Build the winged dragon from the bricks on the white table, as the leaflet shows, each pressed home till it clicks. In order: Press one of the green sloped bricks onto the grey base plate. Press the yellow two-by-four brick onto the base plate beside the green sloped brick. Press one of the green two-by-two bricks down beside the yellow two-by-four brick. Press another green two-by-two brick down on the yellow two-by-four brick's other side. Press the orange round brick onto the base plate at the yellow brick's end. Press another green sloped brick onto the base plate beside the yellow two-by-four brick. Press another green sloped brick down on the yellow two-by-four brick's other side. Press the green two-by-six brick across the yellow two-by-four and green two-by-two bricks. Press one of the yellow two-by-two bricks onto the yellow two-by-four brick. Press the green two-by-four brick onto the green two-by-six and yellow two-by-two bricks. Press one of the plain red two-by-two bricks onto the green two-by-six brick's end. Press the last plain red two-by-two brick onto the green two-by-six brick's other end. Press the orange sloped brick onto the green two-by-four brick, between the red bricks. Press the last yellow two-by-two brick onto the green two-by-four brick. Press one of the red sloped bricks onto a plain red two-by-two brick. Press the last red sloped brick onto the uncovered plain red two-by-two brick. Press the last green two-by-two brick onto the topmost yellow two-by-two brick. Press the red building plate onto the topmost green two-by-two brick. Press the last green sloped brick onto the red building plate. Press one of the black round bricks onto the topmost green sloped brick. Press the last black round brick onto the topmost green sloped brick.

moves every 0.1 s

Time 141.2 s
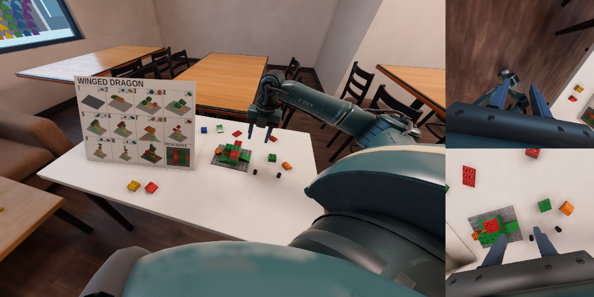C544 R535596364497600501594503465053e595556319 L391565245500600500509500600040e397486175 E470544

R519508504499511499500e505512491
R519507503499510499500e505512491
R518507502499509499500e505509492
R516506501499508498500e504507493
R514504501500507498500e504505494
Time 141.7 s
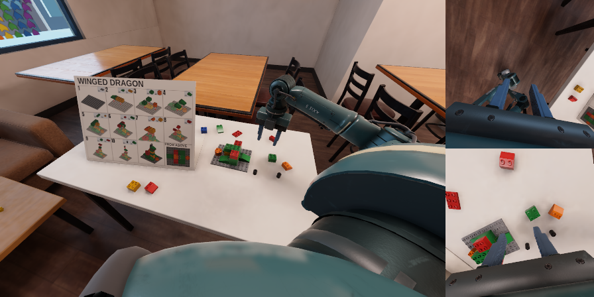C544 R545600366499600500585500448053e597561314 L391565245500600500509500600040e397486175 E470544

R511504500500505499500e503505495
R507502500500503499500
R503501500
hold
hold
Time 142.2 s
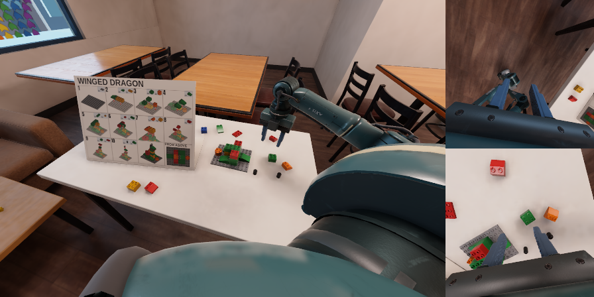C544 R548601366501600500583499444053e598562313 L391565245500600500509500600040e397486175 E470544

R513505491500510500500
R525510483500519500500
R527511481500521500500
R522509483499520501500e524444484
R520511484499520501500e514419491 Le500500501
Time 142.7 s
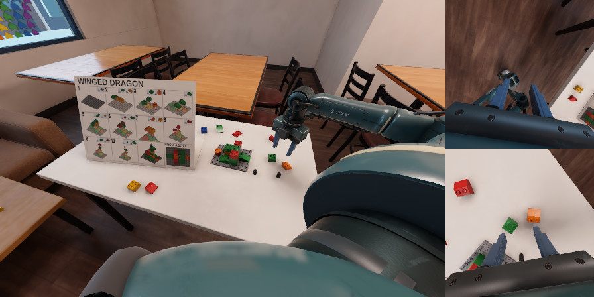C544 R559606358500600499560500420053e610546304 L391565245500600500509500600040e397486175 E470544

R521514483500522500500
R519517486500521500500
R513519491500517501500
R507515496500510501500
hold
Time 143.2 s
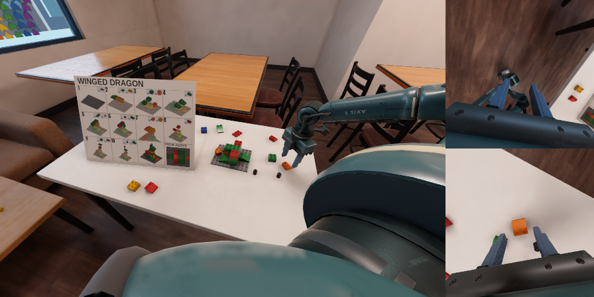C544 R566614353500600500535500406053e610523303 L391565245500600500509500600040e397486175 E470544

hold
R500502500
R500513500
R500522500500500499500
R500520500
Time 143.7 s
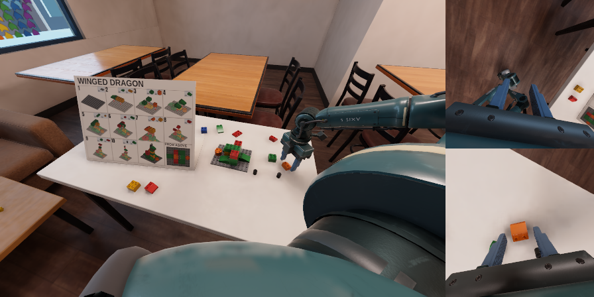C544 R567620353500600500534500406053e611529303 L391565245500600500509500600040e397486175 E470544

R500511500
hold
R500501500
R500501500500500500460
R500501500500500500460
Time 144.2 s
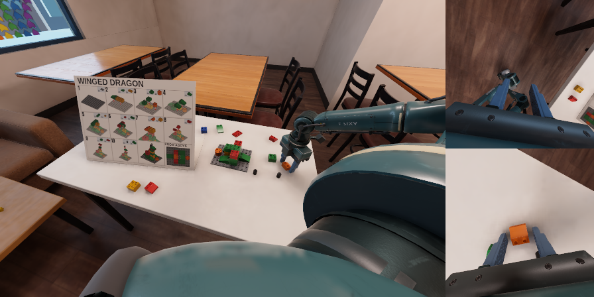C544 R567622353501600500534500406045e611532304 L391565245500600500509500600040e397486175 E470544

R500500500500500500460
R500500500500500500460
hold
hold
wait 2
R500491500
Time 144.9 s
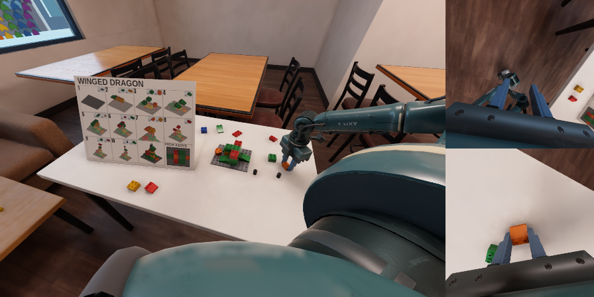C544 R567622353501600500534500406030e611532304 L391565245500600500509500600040e397486175 E470544

R498481500500501500500
R488473502500504500500
R477471503499507500500
R470472504499510500500
R467474505500512500500e493570506
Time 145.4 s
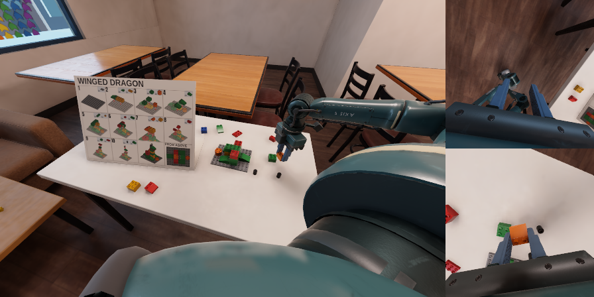C544 R558609354500600499525499403030e611537304 L391565245500600500509500600040e397485175 E470544

R463475507500515500500e478573515
R456474509500517499500
R450480511500519499500e454542533
R445488513500519499500e453519536
R444500515500519500500e455504534
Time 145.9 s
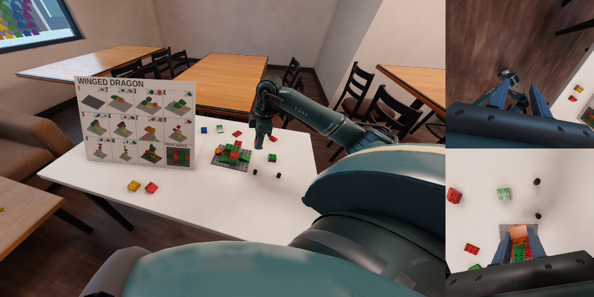C544 R530598359501600498490499401030e592564318 L391565245500600500509500600040e397485175 E470544

R447510517500518500500e460498528
R457513515500514501500e467495521
R469511512501509501500e475499513
R483507507e486502506
hold
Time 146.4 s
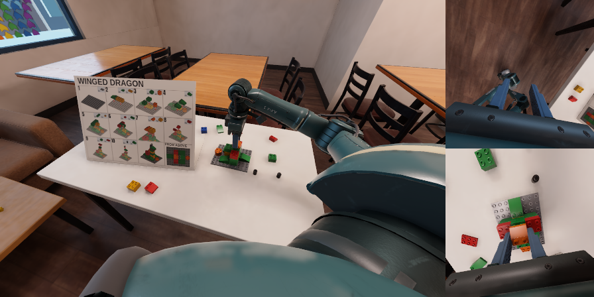C544 R513603365501600499472499404030e576563328 L391565245500600500509500600040e397485175 E470544

hold
R500500500500501500500
hold
R500500500500500500500
R500500500
R500503500
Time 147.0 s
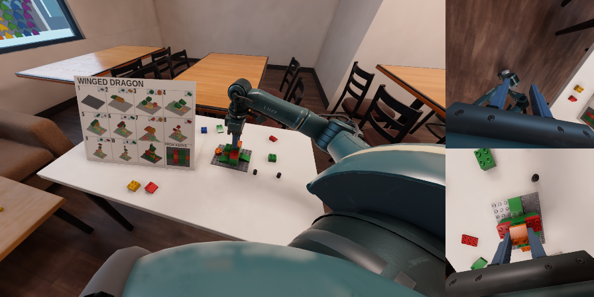C544 R513603366501600499471499404030e575563328 L391565245500600500509500600040e397485175 E470544

R500506500
R500507500
R500505500
R500504500
R500504500
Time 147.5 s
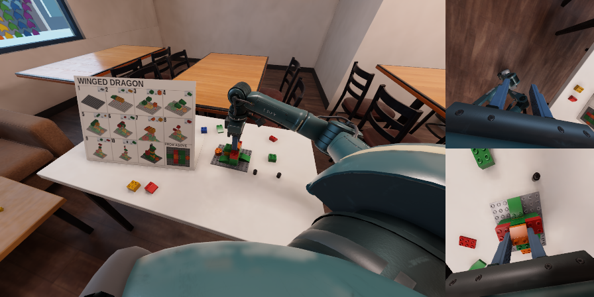C544 R513605366501600499471499404030e576564327 L391565245500600500509500600040e397485175 E470544

R500507500
R500511500
R500513500
hold
hold
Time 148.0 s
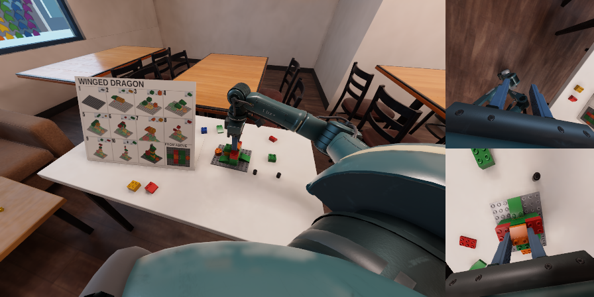C543 R513606366502600499471500404030e575564328 L391565246500600500509500600040e397486175 E470544

R500506500
R500499500
R500496500
R501495500
hold
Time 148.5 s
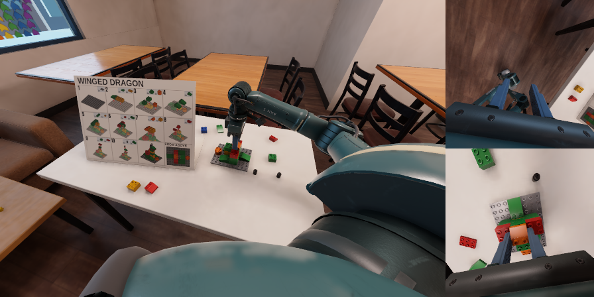C544 R513605366501600499471499404030e576564327 L391565245500600500509500600040e397485175 E470544

R501500500
R500502500
R500502500
R500502500
R500503500
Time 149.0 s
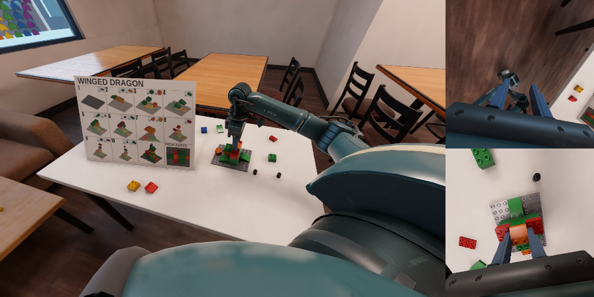C544 R513606366501600499471499404030e576564327 L391565245500600500509500600040e397485175 E470544

R500506500
R500510500
R500511500
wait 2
R500505500
R500501500500500500510
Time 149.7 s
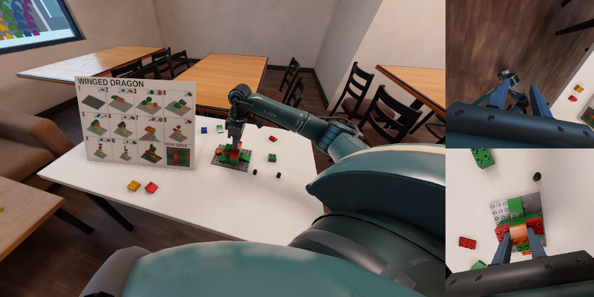C543 R513606366501600500471500404030e576565327 L391565245500600500509500600040e397486175 E470544

R500500500500500500503
R500499500500500500506
hold
R500496500
R500489500
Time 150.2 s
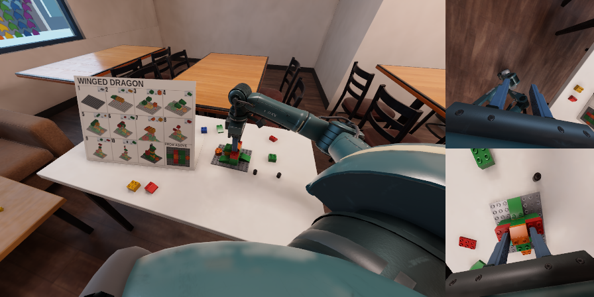C544 R513606366501600500471500404040e576564327 L391565245500600500509500600040e397485175 E470544

R498481498499500500514
R487478488e494488507
R473480477500501500500e490483510
R460488469e479484513
R452496466500501500500e470491513
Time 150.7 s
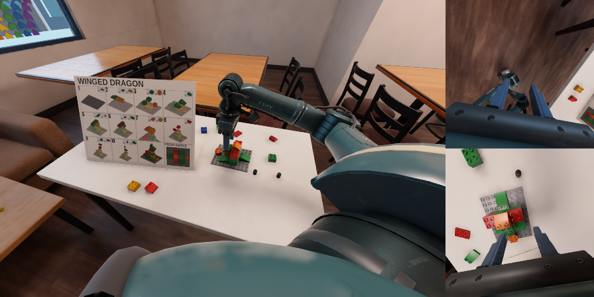C544 R503596357501600500470500405054e571558331 L391565245500600500509500600040e397485175 E470544

R448501465499502500500e463494512
R447503466e458500509
R446505468500501500500e452503506
R444507471500502500500e450498504
R442506477e447495501
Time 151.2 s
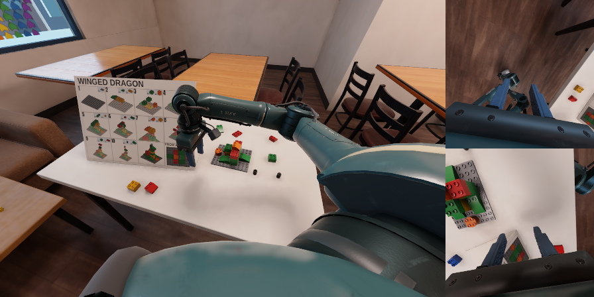C544 R474598339502600500467500406054e547557336 L391565245500600500509500600040e397485175 E470544

R440506482500502501500e444497496
R439507486
R438507489500502501500
R438510491
R439512491501501501500
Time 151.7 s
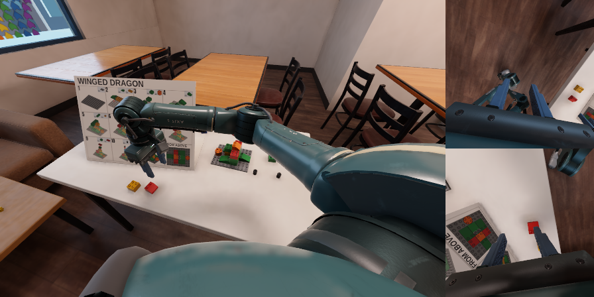C544 R440602332501600499464500407054e514555329 L391565245500600500509500600040e397485175 E470544

R443517491501501501500
R449521492501501501500
R464523495500501501500
R479521498
R492514500
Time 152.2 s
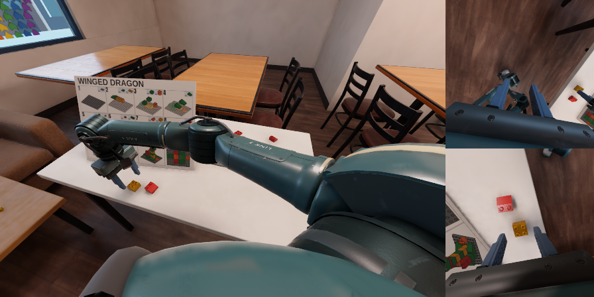C544 R418613328501600499462500407054e491554312 L391565245500600500509500600040e397485175 E470544

hold
R500501501
hold
hold
R500513501
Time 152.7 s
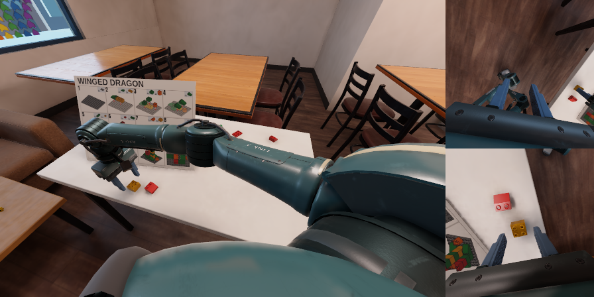C544 R417614328501600500462500407054e490554311 L391565245500600500509500600040e397485175 E470544

R500524502
R500521501
R500511500501500500500
R500505500
hold
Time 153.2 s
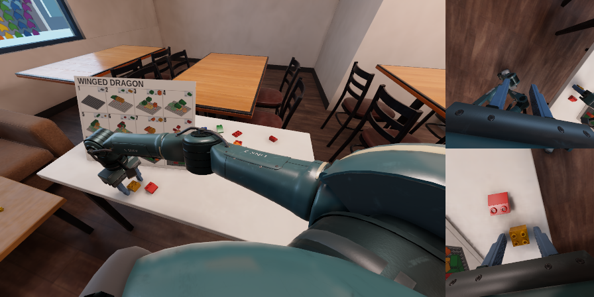C544 R417622328501600500462501407054e489557309 L391565245500600500509500600040e397485175 E470544

R500500501
R500500501500500500460
R500500500500500500460
R500500499500500500460
R500500500500500500460
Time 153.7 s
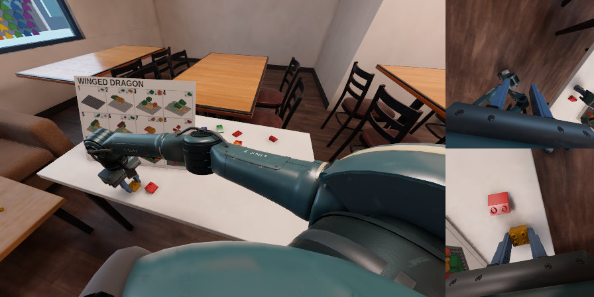C544 R417622328501600500462501407031e489557309 L391565245500600500509500600040e397485175 E470544

hold
hold
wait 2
R500491500
R502481501
R514477505
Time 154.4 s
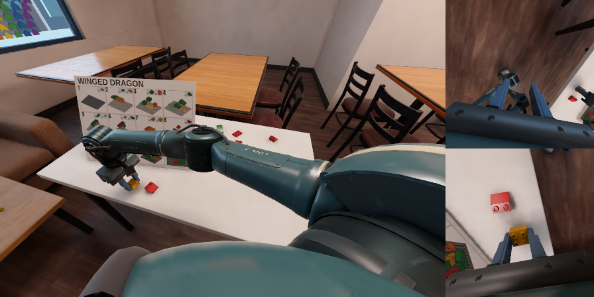C544 R417618328501600501462501407030e490556311 L391565245500600500509500600040e397485175 E470544

R529479509
R544481513499499500500
R554482514e556504537
R559484514499498499500e558504531
R560485514e557503524
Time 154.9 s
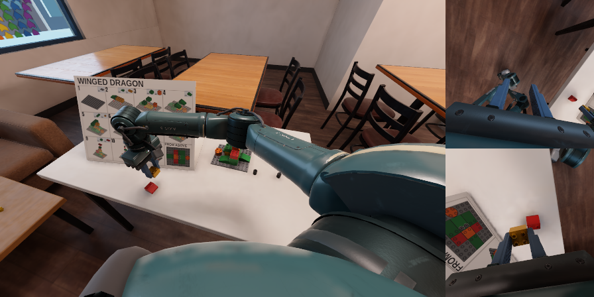C544 R441608335500600501464501407031e516557329 L391565245500600500509500600040e397486175 E470544

R560486514499499499500
R560486514499498499500
R559486515
R558486517500498499500
R558486520
